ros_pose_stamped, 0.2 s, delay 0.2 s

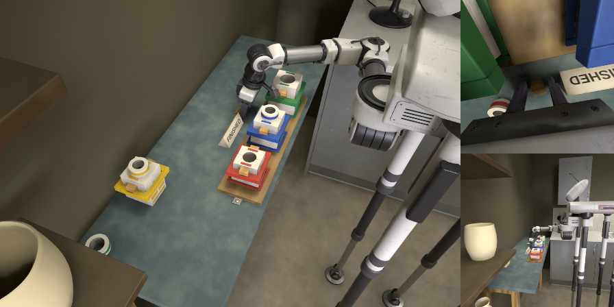R 640 -164 15, 18 1 -98, -3 100 0, 40. Base. Camera 312 718 830, 27 -61 -74, -92 -40 0
pose: {position: {x: 0.6402, y: -0.1638, z: 0.0151}, orientation: {x: -0.015, y: 0.996, z: 0.004, w: 0.090}}
gripper: {position: 0.0402}
base: {forward: 0.0000, left: 0.0000, turn_left: 0.000}

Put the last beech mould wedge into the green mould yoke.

pose: {position: {x: 0.6402, y: -0.1639, z: 0.0150}, orientation: {x: -0.015, y: 0.996, z: 0.004, w: 0.090}}
gripper: {position: 0.0002}
base: {forward: 0.0001, left: -0.0001, turn_left: 0.000}
